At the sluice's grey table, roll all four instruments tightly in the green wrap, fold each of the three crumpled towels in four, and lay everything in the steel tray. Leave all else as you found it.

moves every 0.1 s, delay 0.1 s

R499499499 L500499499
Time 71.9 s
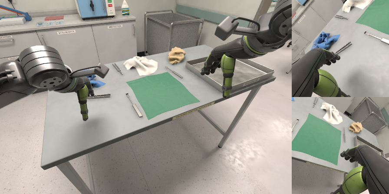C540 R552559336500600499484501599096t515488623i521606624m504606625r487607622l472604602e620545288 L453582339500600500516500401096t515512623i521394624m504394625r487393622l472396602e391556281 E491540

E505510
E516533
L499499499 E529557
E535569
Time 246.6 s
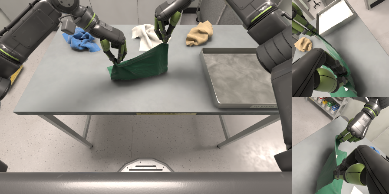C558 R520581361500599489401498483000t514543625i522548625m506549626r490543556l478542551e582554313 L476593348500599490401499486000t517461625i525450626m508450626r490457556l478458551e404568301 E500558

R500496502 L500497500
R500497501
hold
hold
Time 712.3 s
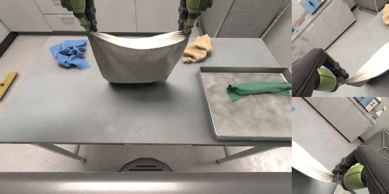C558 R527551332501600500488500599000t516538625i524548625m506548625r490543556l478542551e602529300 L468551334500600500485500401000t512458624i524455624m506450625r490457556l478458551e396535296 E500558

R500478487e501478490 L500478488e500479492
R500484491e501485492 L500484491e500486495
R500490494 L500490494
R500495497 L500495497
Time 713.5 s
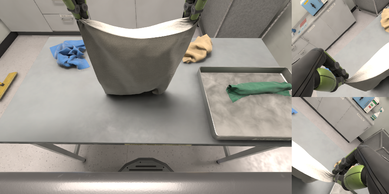C558 R527540327501600500488500599000t516538625i524548625m506548625r490543556l478542551e602519296 L468540328500600500485500401000t512458624i524455624m506450625r490457556l478458551e396526293 E500558

hold
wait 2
R500498498 L500498499
R500495498 L500495498
R500491497 L500491497e500491496
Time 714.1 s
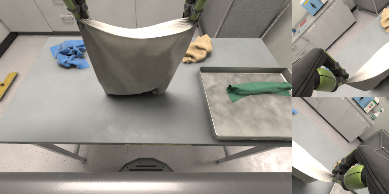C558 R527540326501600500488500599000t516538625i524548625m506548625r490543556l478542551e602519296 L467540328500600500485500401000t512458624i524455624m506450625r490457556l478458551e396526293 E500558

R501484495e500489494 L500484495e501483492
R501477493500499501500e500482489 L500477494e503481493
R501472491e499479487 L500472492e504478491
R501470491500500500500e497476485 L500469491e504476489
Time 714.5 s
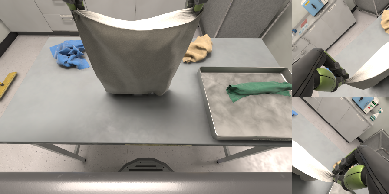C558 R527534325500600500487500599000t516538625i524548625m506548625r490543556l478542551e602514293 L467534327500600500485500401000t512458624i524455624m506450625r490457556l478458551e396520290 E500558

R500470489e496478487 L500470489e504475487
R500471487e496480486 L500471488e504477487
R500473486e497480484 L500473486e504479486
R501475485e497483485 L500476485e503481486
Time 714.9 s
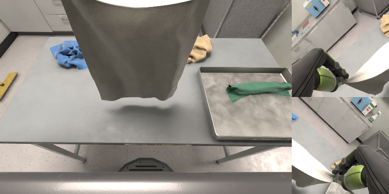C558 R527522321500600500487500599000t516538625i524548625m506548625r490543556l478542551e600505287 L467521323500600500485500401000t512458624i524455624m506450625r490457556l478458551e398510285 E500558

R501478485e498485486 L500478485e503484488
R500483487e499486485 L500482487e503487489
R500488491 L500488491e502490490
R500492493 L500492494e501492492
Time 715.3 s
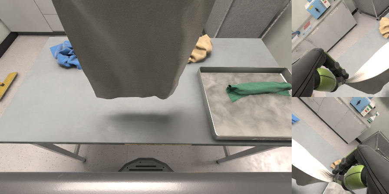C558 R527513316500600500488500599000t516538625i524548625m506548625r490543556l478542551e599497281 L467512317500600500485500401000t512458624i524455624m506450625r490457556l478458551e399503280 E500558

R500495497
L500498499
hold
hold
